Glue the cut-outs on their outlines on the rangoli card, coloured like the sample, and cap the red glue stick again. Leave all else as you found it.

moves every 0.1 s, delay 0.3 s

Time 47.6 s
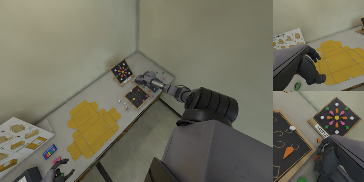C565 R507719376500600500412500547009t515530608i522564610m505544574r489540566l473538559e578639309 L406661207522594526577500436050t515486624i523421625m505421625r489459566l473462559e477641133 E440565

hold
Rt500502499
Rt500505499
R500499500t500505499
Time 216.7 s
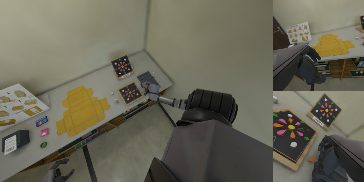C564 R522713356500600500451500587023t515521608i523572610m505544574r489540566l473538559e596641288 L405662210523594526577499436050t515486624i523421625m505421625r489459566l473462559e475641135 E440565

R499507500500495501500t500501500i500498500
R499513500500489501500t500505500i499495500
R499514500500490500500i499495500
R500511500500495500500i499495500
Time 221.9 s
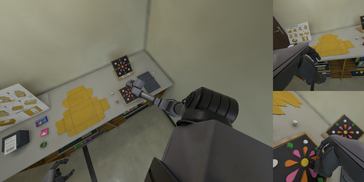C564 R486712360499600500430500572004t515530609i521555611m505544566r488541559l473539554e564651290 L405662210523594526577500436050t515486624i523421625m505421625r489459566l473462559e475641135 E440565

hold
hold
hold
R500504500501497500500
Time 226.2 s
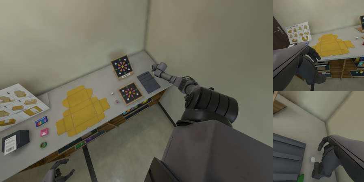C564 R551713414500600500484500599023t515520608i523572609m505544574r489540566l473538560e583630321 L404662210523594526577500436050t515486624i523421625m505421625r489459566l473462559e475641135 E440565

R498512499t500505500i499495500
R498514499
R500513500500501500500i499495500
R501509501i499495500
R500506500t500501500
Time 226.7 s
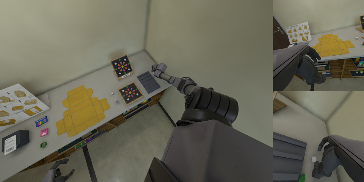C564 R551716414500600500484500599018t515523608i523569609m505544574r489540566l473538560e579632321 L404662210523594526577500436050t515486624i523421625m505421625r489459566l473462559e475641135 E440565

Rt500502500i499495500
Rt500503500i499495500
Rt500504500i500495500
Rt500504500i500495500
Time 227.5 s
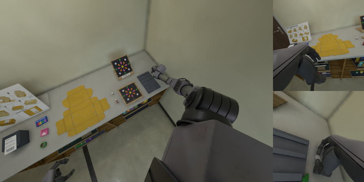C564 R551720414500600500484500599006t515530608i522557609m505544574r489540566l473538560e576633321 L404662210523594526577500436050t515486624i523421625m505421625r489459566l473462559e475641135 E440565

R500499499t501506497i500495496m500500497r500500497l500500497
R496491497500499500500i500494497
R491483493500497500500t501508497i499493497m500500497r500500497
R480480481500493500500m500500497r500500497l500500498
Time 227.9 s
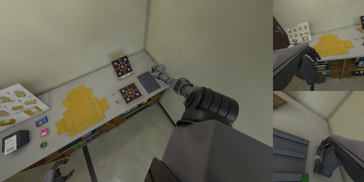C564 R551720414500600500484500599006t515530608i522557609m505544573r489540565l473538559e576633321 L404662210523594526577500436050t515486624i523421625m505421625r489459566l473462559e475641135 E440565

R466481469500489500500m500500497l500500498
R457485460500487500500m500500497r500500497l500500498
R454489459499486501500m500500497r500501497l500500498
R453490458499485501500
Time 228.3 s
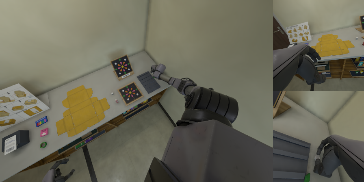C564 R544713408501600501477500597006t515530608i522556610m505544569r489540561l473538556e587631318 L405662210523594526577499436050t515486624i523421625m505421625r489459566l473462559e475641135 E440565

R454490458499485500500m500500497r500501498l500501498
R453490457500485500500
R453491458500486500500m500501498r500501498l500501498
R453491459499486501500
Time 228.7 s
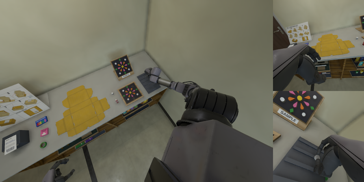C564 R525708391500600501458500591006t515530608i522556610m505544566r488541558l473538554e589635311 L405662210523594526577499436050t515486624i523421625m505421625r489459566l473462559e475641135 E440565

R452491458499485501500
R454492459499485500500m500500499r500501500l500501499
R453493458499485500500
R452493457500486500500
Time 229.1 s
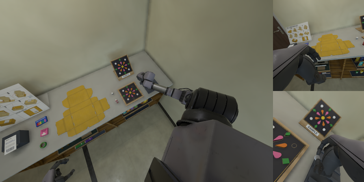C564 R505703373500600501440499580006t515530608i522556610m505545563r488542556l473539552e581643301 L404662210523594526577499436050t515486624i523421625m505421625r489459566l473462559e475641135 E440565

R453494458500486500500
R453495458499485500500
R454496459499486500500
R454497459500486500500
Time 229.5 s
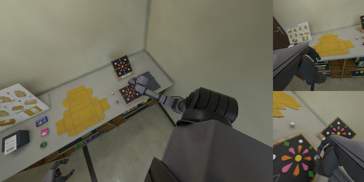C564 R486700355500600501425500566006t515530608i522556610m505545563r488543556l472540551e566651288 L405662210523594526577499436050t515486624i523421625m505421625r489459566l473462559e475641135 E440565

R454497459500486500500
R456497461499486501500
R462499466499488501500
R475504477500492500500
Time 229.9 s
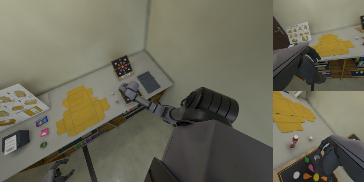C564 R466699338500600501412500548006t515530608i522556610m505545563r488543556l472540551e547653274 L405662210523594526577499436050t515486624i523421625m505421625r489459566l473462559e475641135 E440565

R487509488500496500500
R496508496
R499504499
hold
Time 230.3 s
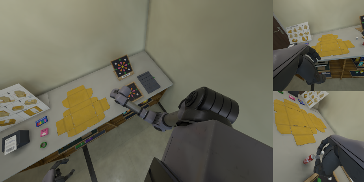C564 R452699325500600501406500535006t515530608i522556610m505545563r488543556l472540551e537652268 L404662210523594526577500436050t515486624i523421625m505421625r489459566l473462559e475641135 E440565

hold
R502499500
R503496501
R506494507
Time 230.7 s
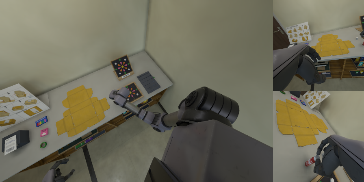C564 R451701325500600500406500534006t515530608i522556610m505545563r488543556l472540551e537652267 L404662210523594526577500436050t515486624i523421625m505421625r489459566l473462559e475641135 E440565

R512493515500501500500
R523497528500502500500
R533504538500503500500
R539509546500503500500
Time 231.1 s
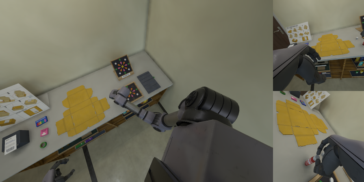C564 R453699326500600500406500534006t515530608i522556610m505545563r488543556l472540551e539652270 L404662210523594526577499436050t515486624i523421625m505421625r489459566l473462559e475641135 E440565

R540512548500503500500
R540515548500503500500
R539517546500504500500
R537520543500503500500
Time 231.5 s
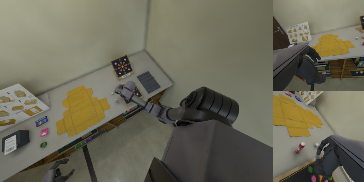C564 R467701343500600500407500538006t515530608i522556610m505545563r488543556l472540551e554652286 L405662210523594526577500436050t515486624i523421625m505421625r489459566l473462559e475641135 E440565

R533520540500503500500
R524516529
R515511518501502500500
R507507508t502508497i499492495l500501500
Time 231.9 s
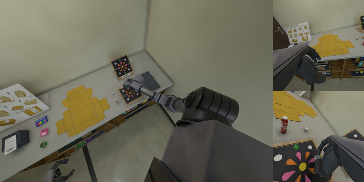C564 R483708362500600500409500542006t515530608i522556610m505545563r488543556l472540551e565647301 L405662210523594526577500436050t515486624i523421625m505421625r489459566l473462559e475641135 E440565

R503503503
hold
hold
hold
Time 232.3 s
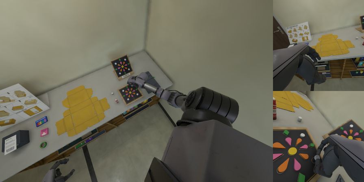C564 R489713369500600500410500544006t515530608i522556610m505545563r488543556l472540551e567646304 L405662210523594526577499436050t515486624i523421625m505421625r489459566l473462559e475641135 E440565

R500504499
R501508499
R501510499
R500509500
R499506500500499500500
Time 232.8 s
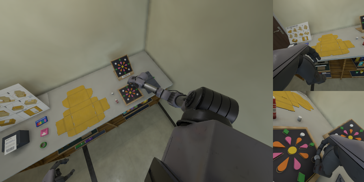C564 R489714369500600501410500544006t515530609i522556610m505545563r488543556l472540551e566646303 L404662210523594526577500436050t515486624i523421625m505421625r489459566l473462559e475641135 E440565

R500505500
hold
hold
R501502500t501506499i499494497
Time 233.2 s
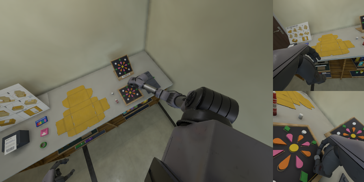C564 R489717369500600500410500544006t515530608i522556610m505545563r488543556l472540551e565646303 L404662210523594526577500436050t515486624i523421625m505421625r489459566l473462559e475641135 E440565

Rt501502500i500498499
R501501500t500499500i500501500
R501500500
R501499500t500498500i500502500
R501496500500501500500
R505490503499502500500t500497500i500505500m500499503r500499503l500499502
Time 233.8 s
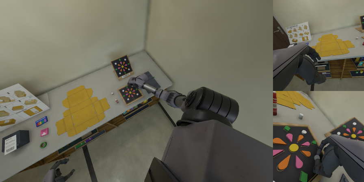C564 R489717369500600500410500543007t515529608i522557610m505545563r488543556l472540551e565646303 L404662210523594526577500436050t515486624i523421625m505421625r489459566l473462559e475641135 E440565

R513486507497505501500t500495500i501509500m500499507r500499505l501498505
R528487515494510502500t500492500i501511500m500498507r500499505l501497505
R542491521492515503500t500492501i501510500m500500506r500499505l500498506
R552492526491519504500t500495500m500500505r500499504
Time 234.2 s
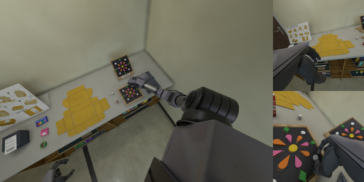C564 R491713370499600499412500547012t515526608i522562610m505544566r488542559l472539553e569645305 L404662210523594526577500436050t515486624i523421625m505421625r489459566l473462559e475641135 E440565

R555494527491520506500t500499500r500498504l500500503
R556497527490520507500t500501500
R555499527491520507500m500500501
R556502527492520507500t500501500
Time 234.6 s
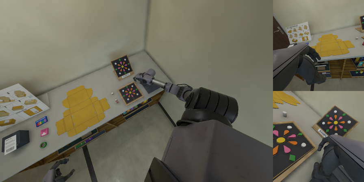C564 R511710380491599487426502568024t515519608i523572610m505543573r489541564l473537559e586634314 L404662210523594526577500436050t515486624i523421625m505421625r489459566l473462559e475641135 E440565

R555504526492520507500
R553506525493519507500
R547507523494517507500
R535507517496513506500
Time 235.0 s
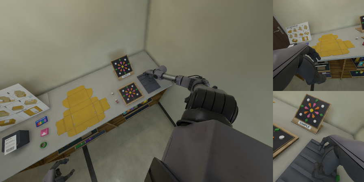C564 R534710391476595479449506586023t515520609i523572610m505543574r489540566l473537559e597622321 L405662210523594526577500436050t515486624i523421625m505421625r489459566l473462559e475641135 E440565

R521506510498508504500
R509504504499504501500
R503502501
R501501500
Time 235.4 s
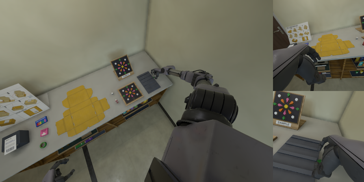C564 R549713398464591480465507594023t515520609i523572610m505543574r489540566l473537559e598617325 L405662210523594526577500436050t515486624i523421625m505421625r489459566l473462559e475641135 E440565

hold
hold
R501507500t500502500i500498500
R501512500499501500500t500505500i499495500
R501514500t500505500
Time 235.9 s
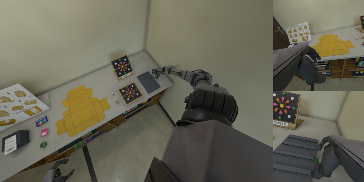C564 R550713398464591480467508594023t515520609i523572610m505543574r489540566l473537559e597618325 L404662210523594526577500436050t515486624i523421625m505421625r489459566l473462559e475641135 E440565

R500512501500501500500i499495500
R500510501t500502500i499495500
R500506500i499495500
Rt500502500i500495500
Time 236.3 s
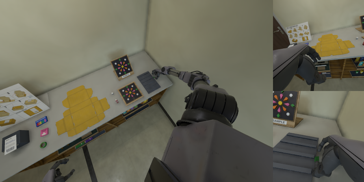C564 R550718398463591479467509594016t515524609i523567610m505543574r489540566l473537559e592622324 L404662210523594526577500436050t515486624i523421625m505421625r489459566l473462559e475641135 E440565

Rt500503500i500495500
Rt500504500i500495500
Rt500504500i500495500
Rt500504500i500495500
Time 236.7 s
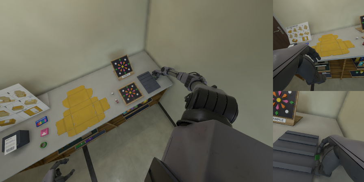C564 R550720399463591479468508594011t516527609i522561610m505543574r489540566l473537559e591623324 L405662210523594526577500436050t515486624i523421625m505421625r489459566l473462559e475641135 E440565

Rt500502500i500497500
Rt500501498i500498498
Rt501504497i500496496m500500498r500501498l500500498
Rt501506497i500494496m500500497r500500497
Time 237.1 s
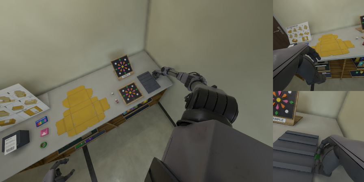C564 R550720399463591480468508594005t515530609i522557610m505543574r489540566l473537559e591623324 L404662210523594526577500436050t515486624i523421625m505421625r489459566l473462559e475641135 E440565

Rm500500497l500500497
Rt501507498i500494497m500500497r500500497
Rm500500497r500500497l500500498
R500499500m500500497l500500498
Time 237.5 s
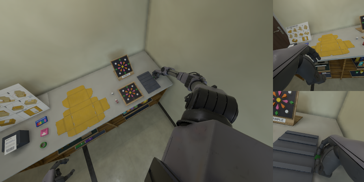C564 R550720399463591480468508594004t516531608i522556609m505543572r489540563l473537558e591623324 L404662210523594526577500436050t515486624i523421625m505421625r489459566l473462559e475641135 E440565

R498492498500499500500i500493497m500500497r500500497l500500498
R492484495501498499500
R480479485502495498500t501507498m500500497r500501497l500501498
R466479475502491497500
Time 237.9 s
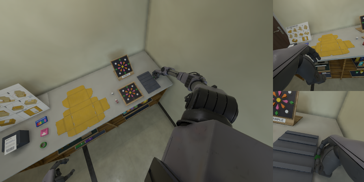C564 R550719399463591479468508594003t516531608i522555609m505543568r489540560l473537555e592622324 L404662210523594526577500436050t515486624i523421625m505421625r489459566l473462559e475641135 E440565

R456483468503489497500
R452488466503488496500m500501498r500501499l500501498
R451490464503488496500
R451489464504487496500
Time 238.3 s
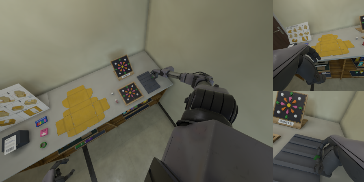C564 R540711391469593479459507591003t515531609i522555610m505543565r488541557l473538553e601620320 L405662210523594526577499436050t515486624i523421625m505421625r489459566l473462559e475641135 E440565

R451490464505487496500m500501499r500501499l500501499
R452490465504487496500
R453491466504488497500
R452491465504487497500
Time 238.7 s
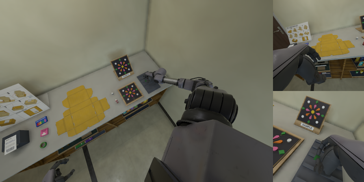C564 R520706376479596479444505582004t515531609i522555610m505544563r488542556l472539551e598628313 L405662210523594526577499436050t515486624i523421625m505421625r489459566l473462559e475641135 E440565

R452492464505487497500
R453492464505488497500
R452493464505488497500
R452494465505487497500
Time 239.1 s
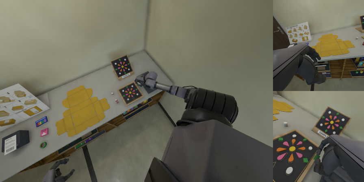C564 R500703361488598483430504571004t515531609i522555610m505545563r488543556l472540550e586641302 L404662210523594526577499436050t515486624i523421625m505421625r489459566l473462559e475641135 E440565

R451494464505487498500
R452495464505487498500
R452497463505487498500
R453497464505488498500
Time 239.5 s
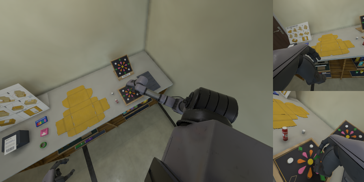C564 R480700346495599489418502557004t515531609i522555610m505545563r488543556l472540550e565651287 L404662210522594526577500436050t515486624i523421625m505421625r489459566l473462559e475641135 E440565

R458497467505489498500
R464499472505490499500
R477504483503494500500
R489509491501497500500
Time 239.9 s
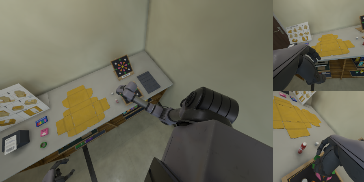C564 R460698331499600496409501542004t515531609i522555610m505545563r488543556l472540550e543653272 L404662210523594526577500436050t515486624i523421625m505421625r489459566l473462559e475641135 E440565

R497508497
R500505500
hold
R501502500
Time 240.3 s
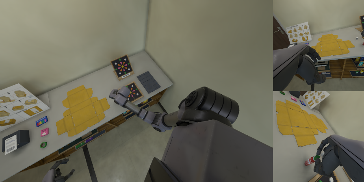C564 R452700325500600500406500534004t515531609i522555610m505545563r488543556l472540550e537652268 L405662210523594526577500436050t515486624i523421625m505421625r489459566l473462559e475641135 E440565

R501499499
R502496500
R509493502
R518494504500499500500
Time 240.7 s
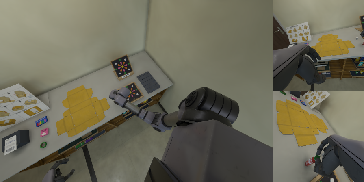C564 R451701325500600500406500534004t515531608i522555610m505545563r488543556l472540550e537652268 L404662210523594526577500436050t515486624i523421625m505421625r489459566l473462559e475641135 E440565

R534501508500498500500
R546509511500498500500
R555516513500498500500
R556521512500497500500
